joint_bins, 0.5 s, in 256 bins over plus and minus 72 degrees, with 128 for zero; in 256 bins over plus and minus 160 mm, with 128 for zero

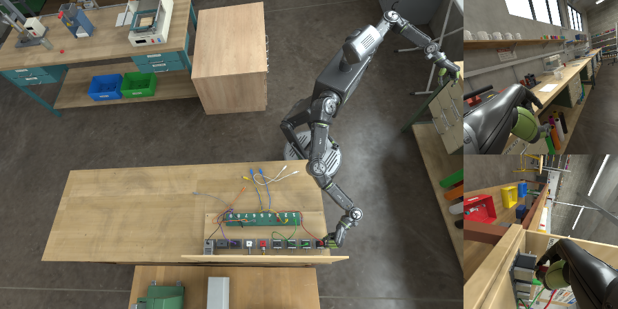R joints 45 60 -60 54 1 -81 45, 397 -747 67, -60 -65 -46, 65 -73 18, 0, tips 11 41 123, 16 60 126, 7 45 63, -10 43 56, -22 42 51. L joints 93 94 -102 107 122 -14 -12, 498 384 229, 42 -46 -78, -88 0 -47, 20, tips 15 -22 124, 15 -71 126, 7 -43 74, -10 -40 66, -21 -39 60. Torso joints 467. Base. Camera 282 -1035 1492, -38 26 -89, 77 62 -15

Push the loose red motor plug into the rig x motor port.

128 126 128 125 127 128 129 0 128 128 128 128 128 128 128 128 128 128 128 128 128 128 128 128 128 128 128 128 128 128 54 128 128 128 128 128 128 128 128 128 128 128 128 128 128 128 128 128 128 128
